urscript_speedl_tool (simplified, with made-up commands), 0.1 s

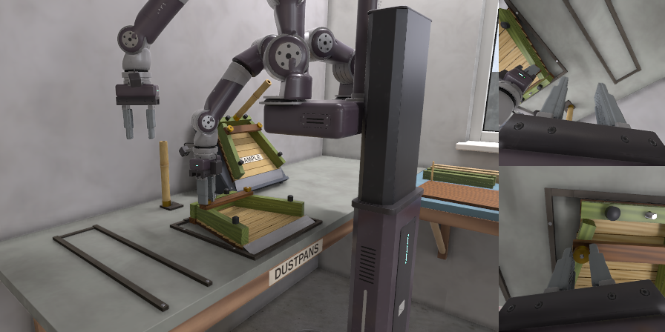R -126 297 976, -1 100 0, 45 0 90, 25. L -276 99 885, 0 100 1, -100 0 -7, 43. Base. Camera 388, 0 20 98, 100 0 0

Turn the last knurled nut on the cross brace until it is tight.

right: speedl(in_tool([-0.001, 0.000, 0.000, 0.01, 0.05, 2.10]), a=5)
right: rq_move(210)
left: speedl(in_tool([0.000, 0.000, 0.000, 0.00, 0.00, 0.00]), a=5)
left: rq_move(138)
set_base([0.000, 0.000, 0.00])
